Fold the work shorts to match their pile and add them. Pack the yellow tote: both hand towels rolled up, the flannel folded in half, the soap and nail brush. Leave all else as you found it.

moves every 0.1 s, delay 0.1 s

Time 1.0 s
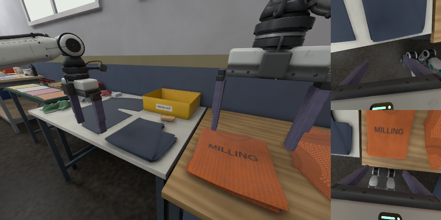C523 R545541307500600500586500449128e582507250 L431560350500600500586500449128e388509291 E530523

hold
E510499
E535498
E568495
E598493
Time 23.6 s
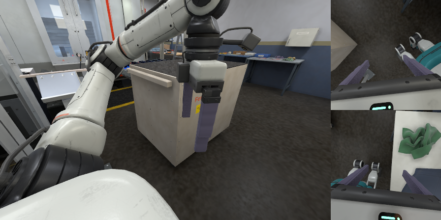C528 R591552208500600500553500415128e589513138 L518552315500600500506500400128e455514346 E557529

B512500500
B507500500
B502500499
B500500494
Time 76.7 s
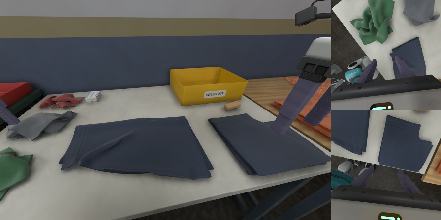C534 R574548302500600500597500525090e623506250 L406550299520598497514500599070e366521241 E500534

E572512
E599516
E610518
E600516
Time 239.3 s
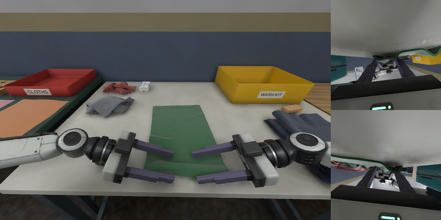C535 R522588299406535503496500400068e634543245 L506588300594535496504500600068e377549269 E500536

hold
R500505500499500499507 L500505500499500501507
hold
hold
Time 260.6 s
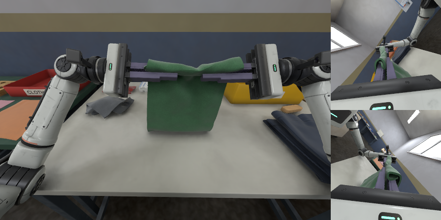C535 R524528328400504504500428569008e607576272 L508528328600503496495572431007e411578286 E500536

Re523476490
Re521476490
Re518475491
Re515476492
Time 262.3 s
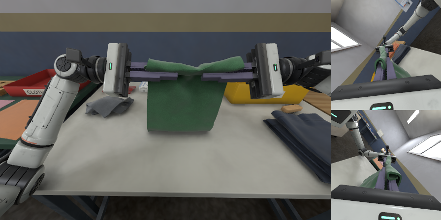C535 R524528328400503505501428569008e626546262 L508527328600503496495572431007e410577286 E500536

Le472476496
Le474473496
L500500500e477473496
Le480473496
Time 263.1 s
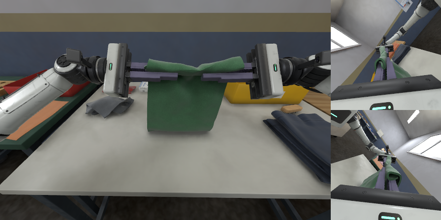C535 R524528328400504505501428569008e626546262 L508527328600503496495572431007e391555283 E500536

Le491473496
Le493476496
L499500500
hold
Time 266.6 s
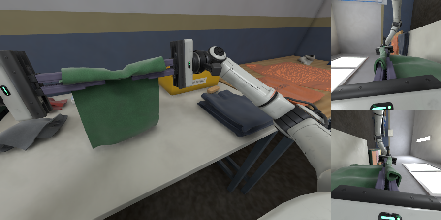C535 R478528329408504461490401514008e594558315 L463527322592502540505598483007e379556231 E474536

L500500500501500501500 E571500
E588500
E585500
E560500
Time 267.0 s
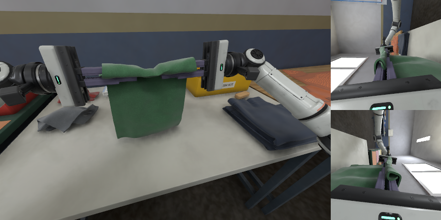C535 R503528331401504484494401516008e612558289 L487527328599503517500599483007e383556260 E488536

hold
hold
hold
hold
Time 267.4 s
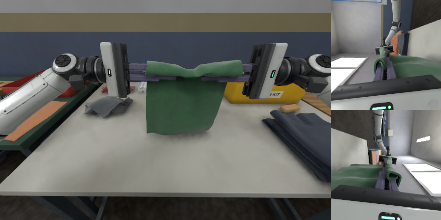C535 R524528328400504504497401517008e622558265 L508527328600503496497599483007e392556283 E500536

hold
hold
hold
hold
hold
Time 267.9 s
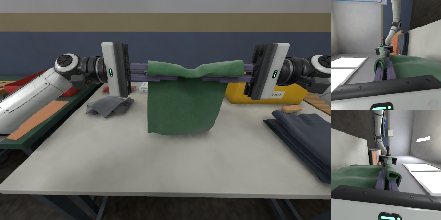C535 R524528328400504505497401517008e622558265 L508527328600503496496599483007e392556283 E500536

hold
hold
Re502495499
Re506487496
Re508483494
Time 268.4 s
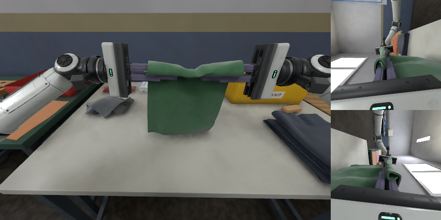C535 R524528328400504505497401517008e622558265 L508527328600503496496599483007e392556283 E500536

Re507482495
Re505482497
Re504485497
Re504487496
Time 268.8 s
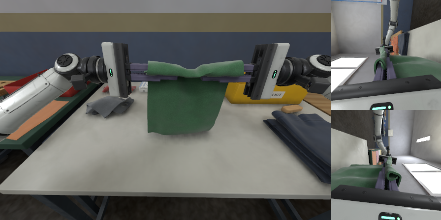C535 R524528328400504505497401517008e625550263 L508527328600503496497599483007e392556283 E500536

hold
R500500499
hold
hold
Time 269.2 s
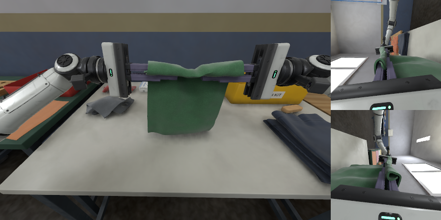C535 R524528328400504505497401517008e626547262 L508527328600503496496599483007e392556283 E500536

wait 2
Le496491499
Le492484497
Le492481497
Le493481497
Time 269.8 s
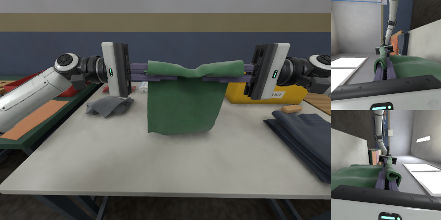C535 R524528328400504505497401517008e626547262 L508527328600503496497599483007e390553283 E500536

Le494482497
Le495485497
hold
hold
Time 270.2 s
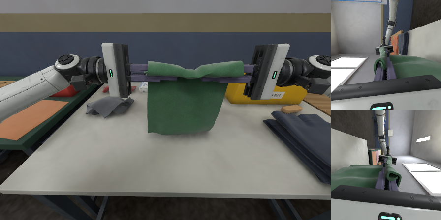C535 R524528328400504505497401517008e626547262 L508528328600503496497599483007e388545282 E500536

hold
hold
hold
R498495487 L499495487500500500500
R496490474500499500500e507505487 L497491473e488504489
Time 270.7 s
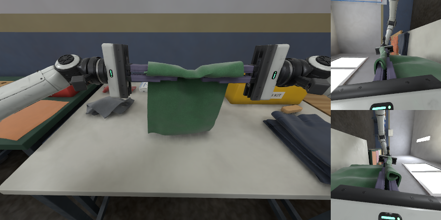C535 R524528327400504505497401517008e626547261 L508528328600503496497598483007e388545281 E500536

R496487468500499501500e507509486 L496488467e489509488
R496490471e506509487 L497491471e491510489
R498498481e504509491 L499499481500500500500e496511493
R499509491e501511495 L500509491e500516497
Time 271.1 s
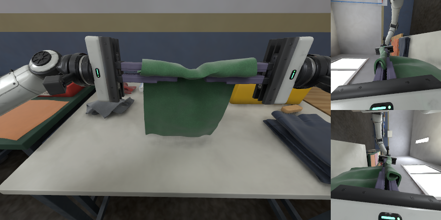C535 R522523315400503504498401517008e629549256 L507523315600503496496598483007e383547277 E500536

R500514497e499513497 L500514498e501518498
R500514499500499500500e498513499 L500514499e502518499
R500511506e495513506 L501511506e506517502
R500508515e491514512 L501509514e511514507
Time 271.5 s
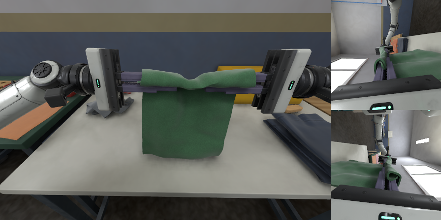C535 R522529314400503504498401517008e629554254 L507529314600503496496598483007e383554276 E500536

R501508518500500499500e489514515 L501508519500500501500e511509508
R501508518e488514515 L501507519
R501506518e487513515 L502507518
R501507519500500499500e487512514 L501507518501500501500
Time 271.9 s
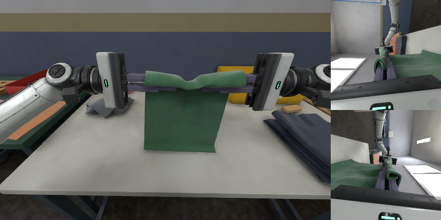C535 R522532321400504503497402517008e625560259 L507532322600504496496598483007e387559279 E500536

R501507519 L501507519
R501508519 L501508519500499501500
R501512518500500498500 L501512518500499502500
R500516518499501497500 L501516518500500503500
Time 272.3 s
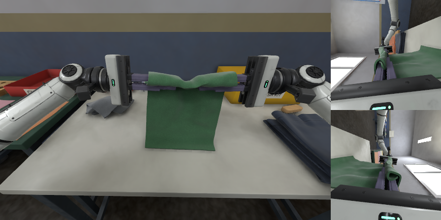C535 R523536330400505503496402517008e620564265 L508536330600505496494598483007e392560282 E500536

R500518518499501497500 L500518519499500504500
R500518518499500496500 L500519518499499504500
R500518519499500496500 L500518518500499504500
R500518518499500497500 L501518518499500504500e509497507
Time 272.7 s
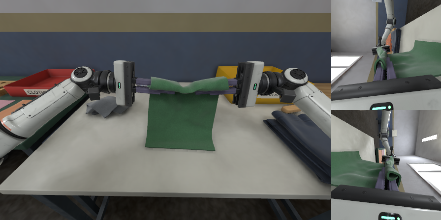C535 R523543338401510503490402519008e616565270 L508544338599510497489598481007e396561285 E500536

R501519518499501497500 L501518518499500504500e510497508
R501516517499501496500 L501517517e510499507
R500510510 L500511511500499502500e506499504
hold
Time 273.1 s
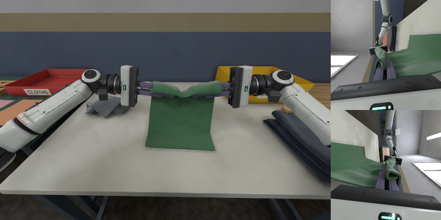C535 R523551345401515503486403520008e611565274 L509551345599514496485597480007e400560288 E500536

hold
R500500501
R500500501
hold
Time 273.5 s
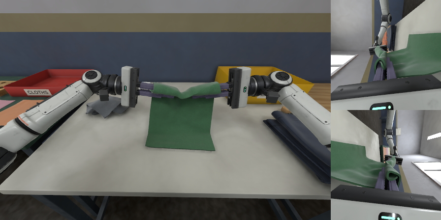C535 R523551345401515503486403521008e611565275 L508551346599515497485597480007e401560288 E500536

hold
hold
hold
hold
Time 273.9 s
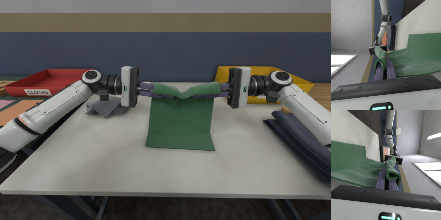C535 R523551345401515503486403520008e611565275 L508551346599515497485597480007e401560288 E500536

hold
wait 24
R500501500e501495499 Le501497500
Re501493498 L500501500
Re501493498 Le501494499
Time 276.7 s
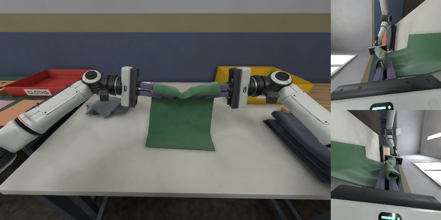C535 R523552345401515503486403520008e611565275 L508552346599515497485597480007e401561288 E500536

Re500493497 Le501493499
Re500491497 Le501492498
Re499490497 Le501491498
Re499489497 Le501490498
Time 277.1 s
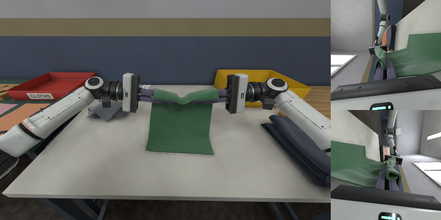C535 R523558345401515504486403520008e611567274 L508558346599515497485597480007e401564287 E500536

Re499488497 Le502489498
Re499488497 Le502488498
Re498488497 Le502488498
Re498487497 Le503488498
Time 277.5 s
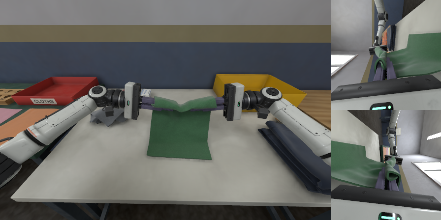C535 R523566345401515504486403520008e611571272 L508566346599515497485597480007e401568286 E500536

Re498486497 Le503488498
Re498487497 Le503488498
Re497487498 Le503488498
Re497487498 Le503488498
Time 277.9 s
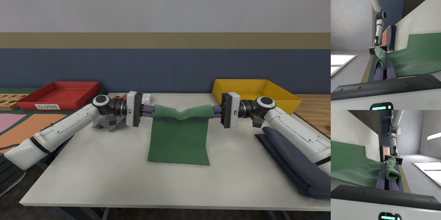C535 R523575345401515503486403520008e610574271 L508575346599515497485597480007e402572284 E500536

Re497488498 Le503489498
R500500500e498491499 L500499500e503491499
Re498492499 Le502492500
R500499500
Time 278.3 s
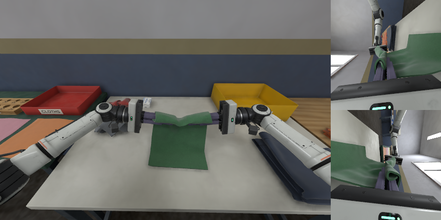C535 R523583345401515503486403520008e608577270 L508583346599515497485597480007e404575283 E500536

Re499495500 Le502495500
hold
hold
hold
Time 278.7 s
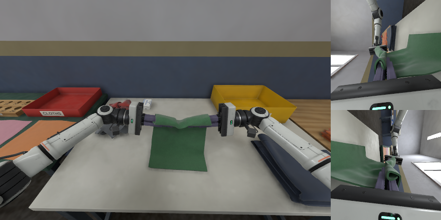C535 R523586345401515503486403520008e608578270 L508586346599515497485597480007e404576283 E500536

hold
hold
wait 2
R500507506498500499500 L500507505499500502500
R501515511497501497500e487505508 L500515511497500503500e514504505
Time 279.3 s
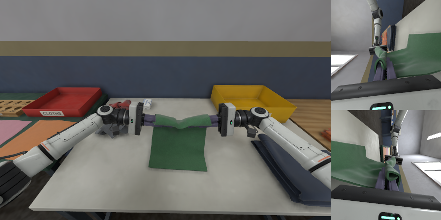C535 R523586345401515503486403520008e608578270 L508586346599515497485597480007e404576283 E500536

R501519513496501497500 L500519514496500503500
R501519513496501497500 L500520513496500504500
R500518513497501496500 L500519513497499504500
R500518513497501496500 L500518513497499504500
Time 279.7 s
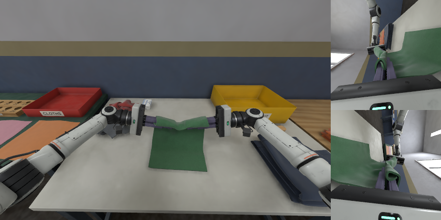C535 R524594350402519503482405526008e602580274 L508594351598519496480595475007e411577286 E500536

R501519513496501497500 L499518513497499504500
R501518514496501497500 L499518513497499504500
R501518512496501496500 L500519512496499504500
R501517510495502496500 L500517511495499504500
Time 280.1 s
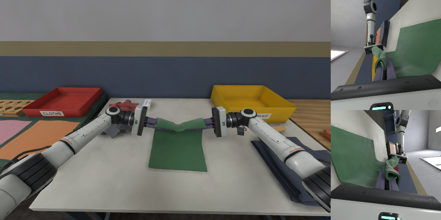C535 R524602356403524503478408531008e596578279 L508602357597524496476593471007e418576289 E500536

R501518509494502497500 L499517510494498504500
R501517510494502497500 L499517510494498504500
R501517510495502496500 L499518511495498504500
R501517510495502496500 L500517510495498504500
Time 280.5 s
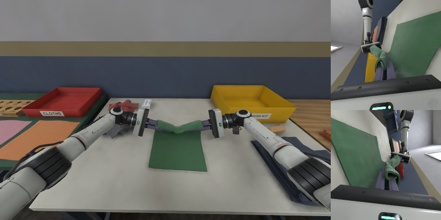C535 R524609360404528503475412539008e589576284 L508609361596529496472588463007e427574293 E500536

R501516508495502497500 L500515507495498504500
R501514506496502497500 L499512504496498503500e528488507
R501508503497501498500 Le516493504
L499502501
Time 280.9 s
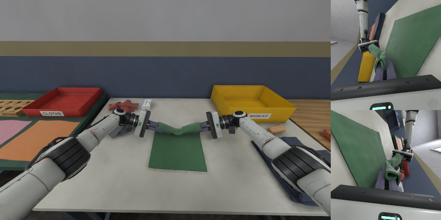C535 R525616364406533504473416546008e581573289 L509616364595532496469584456007e440569296 E500536

hold
hold
hold
Re506504498 L499499500e489506499
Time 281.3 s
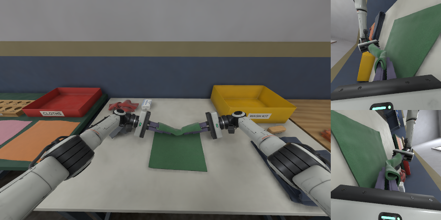C535 R525617364406533503472416547008e579572291 L508616364594533497469584456007e441569296 E500536

Re511509496 Le480513497
Re513513495 L499500500e478516497
R501499500e514515495 Le480516498
Re514517495 Le482516499
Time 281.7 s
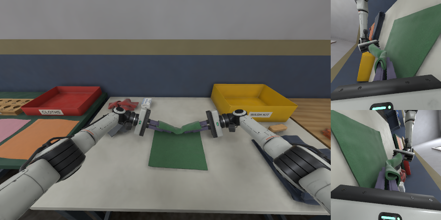C535 R525613364406533504472416547008e583571289 L509613364594533496469584456007e435569295 E500536

Re513517496 Le484516499
Re511515497 Le487515499
Re509513498 L499499501e489513500
Re507511499 Le491511500
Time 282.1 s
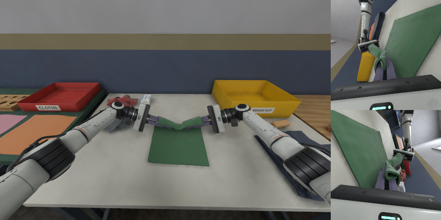C535 R525606364406533503472416547008e588571287 L509605364594533496469584456007e428569295 E500536

R501500501 L499500500
Re503504499 Le497504501
hold
hold
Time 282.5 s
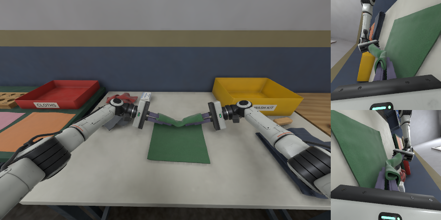C535 R525602364406533504472416547008e590570287 L509601364594533496469584456007e426568295 E500536

hold
hold
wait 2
R501507499498500499500 L498508501498499502500
R501512499497501498500 L498514502496498503500
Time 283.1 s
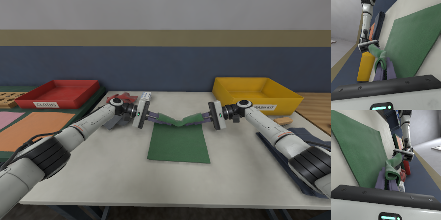C535 R525601364406533504472416547008e590570287 L509601364594533496469584456007e426568295 E500536

R501509500498501498500 L498511502
R501504500 L499505501
hold
L499501500499500501500
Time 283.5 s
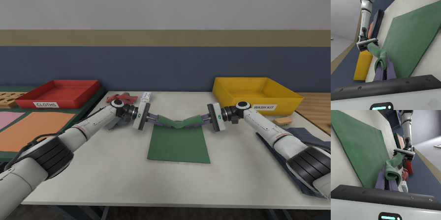C535 R525605364406535504471418550008e589571287 L508605365594535497468582453007e428568295 E500536

hold
hold
R501500500500500500497
hold
hold
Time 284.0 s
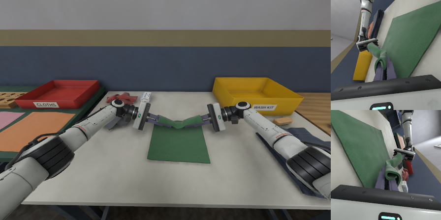C535 R525605364406535504471418550008e589571287 L508605365593535496467582452007e428568295 E500536

L498500501
R501500500500500500504 L498500501500499500504
hold
hold
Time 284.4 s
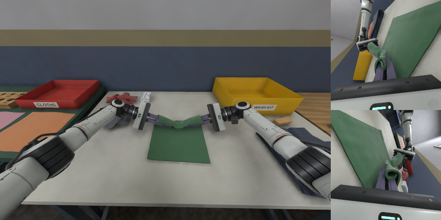C535 R525605364406535504471418550006e589571287 L508605365594535497467582452007e428568295 E500536

hold
R501500500499500499505 L500500500500500500504
hold
R501499500500500500500 L499500500
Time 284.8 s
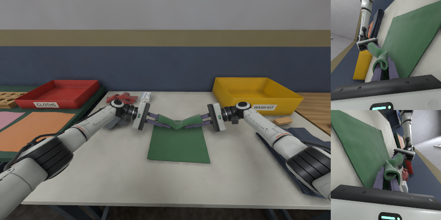C535 R525605364407535504471418550015e589571287 L508605365593535497468582452015e427569295 E500536

R505498499 L495498500
R511496499 L489496500
R513495500 L486494500
R513494500 L486495500
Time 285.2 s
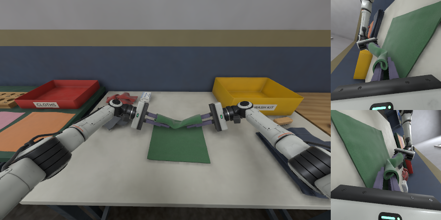C535 R527604364407535504471419550015e590570287 L506604365594535497468582452015e426568295 E500536

R514495499 L487495500
R514495499 L487495500
R514495500 L486494501
R513494500 L486495501
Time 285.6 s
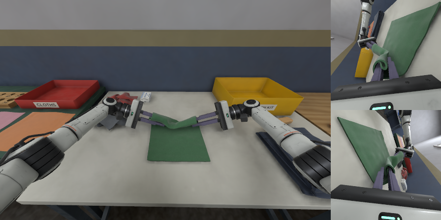C535 R533602364407535504471419550015e592569287 L500602365593535497468582452015e422568294 E500536

R513494500 L486495500
R513495499 L487494500
R514495499 L487494500
R514495500 L486495501
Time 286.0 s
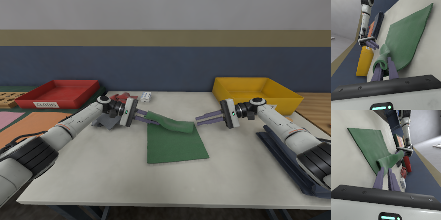C535 R539599364407535504471418550015e593567287 L494599365594535497468582452015e419567294 E500536

R513495500 L486495500
R513495499 L487495500
R514495499 L487495500
R513495500 L486495501
